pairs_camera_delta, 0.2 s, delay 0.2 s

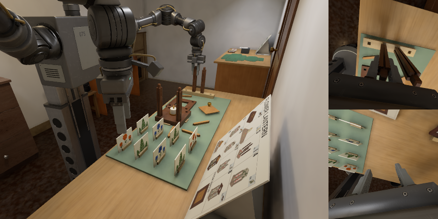R -98 27 439, 1 89 46, 4 46 -88, 58. L 212 -247 1221, 1 89 46, 88 21 -43, 22. Base. Camera 1312, -1 -89 -46

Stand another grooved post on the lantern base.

R: position x=+0 y=+0 z=+0 rotation rx=-0.1 ry=-0.1 rz=+0.1 | L: position x=-1 y=-19 z=-11 rotation rx=+0.0 ry=+0.0 rz=-0.1 grip=-22 | base forward=+0 left=+0 turn_left=+0.0
